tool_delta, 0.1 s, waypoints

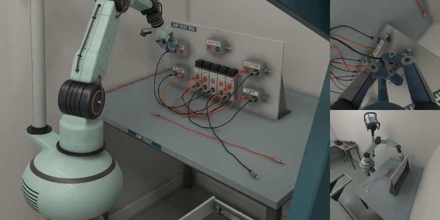R 0 568 1854, 33 89 31, 64 -45 62, 17, tips 0 28 101, 10 -5 141, -9 -6 141. Base. Camera 778, -2 43 90, 100 4 0

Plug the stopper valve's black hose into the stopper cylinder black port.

R500504502501500500485t500500500i488505496m511505497 B500500500
